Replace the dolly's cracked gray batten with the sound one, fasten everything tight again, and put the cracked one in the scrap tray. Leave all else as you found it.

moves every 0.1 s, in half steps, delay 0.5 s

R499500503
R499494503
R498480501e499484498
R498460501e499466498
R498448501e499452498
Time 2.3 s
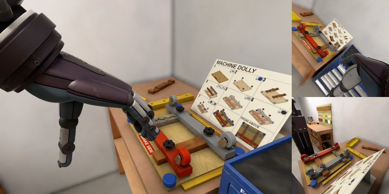C524 R482532289500600500585500553081t513490603i518589604m503590605r489590602l476588586e423491222

R499446503e500452500
R499454503e502456499
R499468503e501464497
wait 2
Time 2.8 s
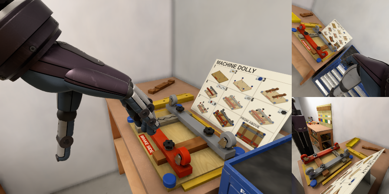C524 R482529289500600500585500553081t513490603i518589604m503590605r489590602l476588586e423488222

hold
hold
hold
hold
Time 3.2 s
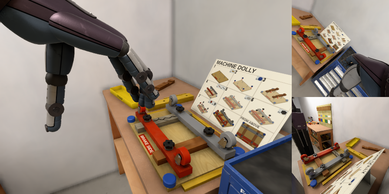C524 R482520289500600500585500553081t513490603i518589604m503590605r489590602l476588586e423480222

R497500499
R501502491500504500500
R503504481502508499500
R505508470503512501500
R507512458505514502500e488516475
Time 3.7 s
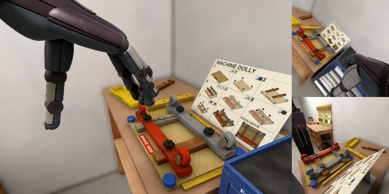C524 R482520289500600500585500553081t513490603i518589604m503590605r489590602l476588586e423479222

R508518450505518502500e484520470
R509524442508522503500e480526465
R508532439508524503500e480538461
R505540438509524507500e482544460
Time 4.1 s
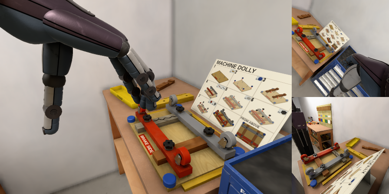C524 R483520287500600501586500551081t513490603i518589604m503590605r489590602l476588586e422480221

R503550438510524509500
R500560446513524510500
R497570456513524510500e490564463
R494578470513522512500e498574468
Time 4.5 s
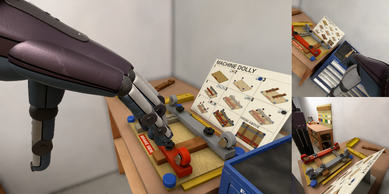C524 R484524277498600506592499539081t513490603i518589604m503590605r489590602l476588586e420484215

R493584488514518514500e505580474
R491586506514512514500e514576486
R488586524512508515500e521576494
R487584544510504515500e529570502
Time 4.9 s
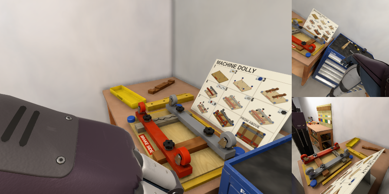C524 R485534266494599514597502524081t513490603i518589604m503590605r489590602l476588586e416493208

R485578560508500514500e537566511
R481572572506496510500
R479562582503494507500
R479552584500490504500e550540534
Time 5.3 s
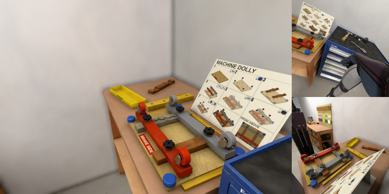C524 R483550264488596525599509514081t513490603i518589604m503590605r489590602l476588586e416507203

R478542584497488503500
R479532582496486500500
R478524575491488495500e547530542
R481516566490488491500e545500542
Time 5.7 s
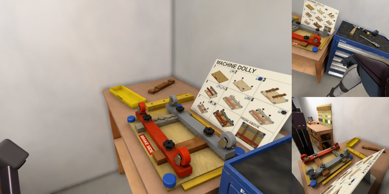C524 R480565275480593530598516515081t513490603i518589604m503590605r489590602l476588586e423519204

R485508555487488488500
R489502543486488486500
R491502532486490486500
R496498521485492484500e522478523
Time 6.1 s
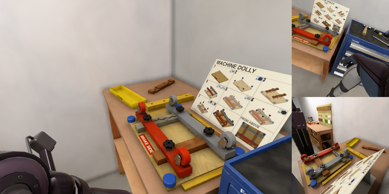C524 R477572290476594526596518522081t513490603i518589604m503590605r489590602l476588586e432528212

R499494513485494484500
R505490507487496484500
R504492500488498485500
R506490498489500487500
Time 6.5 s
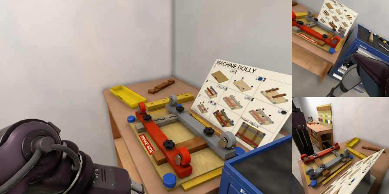C524 R475574299481597518595513527081t513490603i518589604m503590605r489590602l476588586e440529220

R505490496491500488500
R505492496492500490500
R505494496
R503496497496500495500
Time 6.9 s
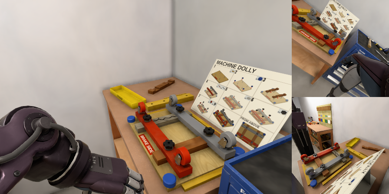C524 R475574302490599508595507531081t513490603i518589604m503590605r489590602l476588586e444526224

hold
hold
hold
hold
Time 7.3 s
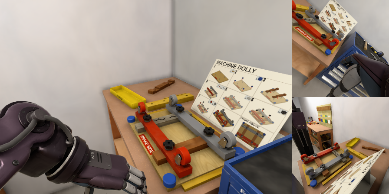C524 R476572301498600502595501531081t513490603i518589604m503590605r489590602l476588586e445526225

hold
R496498501
R495498504
Re500462500
Re500346526
hold
R501496493
B501501499
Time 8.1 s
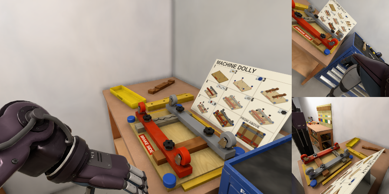C524 R477572300500600500595500531081t513490603i518589604m503590605r489590602l476588586e445525225

B506506497
B514513494
B523522490
B531529486
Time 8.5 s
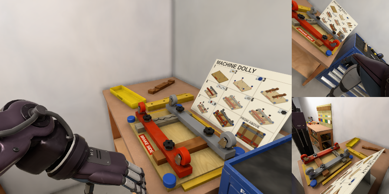C524 R476572302500600501595500532081t513490603i518589604m503590605r489590602l476588586e446512228

B537536483
B543541480
B547545478
B550547477
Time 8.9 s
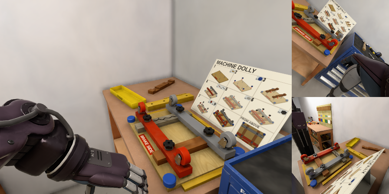C524 R477571301500600501595500530081t513490603i518589604m503590605r489590602l476588586e445506231

B550547477
B550547477
B549546478
B545543479
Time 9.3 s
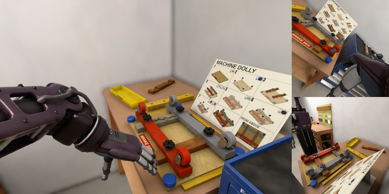C524 R483571316500600500597500526081t513490603i518589604m503590605r489590602l476588586e447506246

B539537482
B533531485
B526525488
B518518491
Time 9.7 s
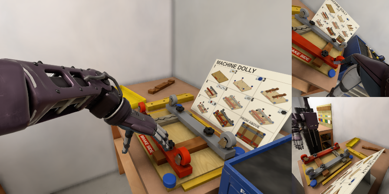C524 R492571334500600500598500519081t513490603i518589604m503590605r489590602l476588586e451506267

B509509495
hold
hold
hold
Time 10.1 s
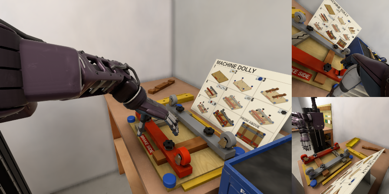C524 R500572349500600500599500514081t513490603i518589604m503590605r489590602l476588586e456506283

hold
hold
hold
hold
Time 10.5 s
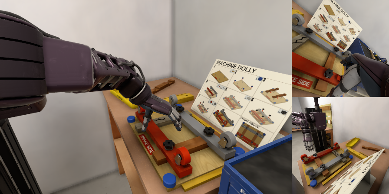C524 R502571353500600500599500512081t513490603i518589604m503590605r489590602l476588586e457506288

hold
Rm500498500
Ri498500500m500484499r500491501l500498501
Ri496500500m500463488r500464495l502480506
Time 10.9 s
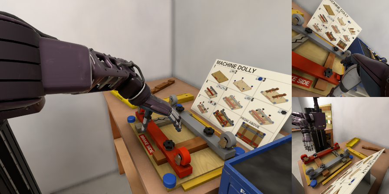C524 R502571352500600500599500512081t513490603i518589604m503590605r489590602l476588586e457506288

Ri496500500m501454468r502447472l505455497
Rm502466464r502458456l506449473
Rm501486474r502482464l503470461
Rl501491472
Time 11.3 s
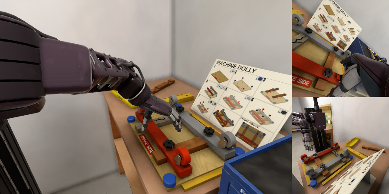C524 R502571352500600500599500512081t513490603i518589604m503589605r489590602l476588586e457506288

Rm500499495l500500487
Rt500501500i499498500m500500496r500501496l501500495
R503500512500498500500t500512501i499488501
R509504527500494500500t500514501i500488501r500500498e517508517
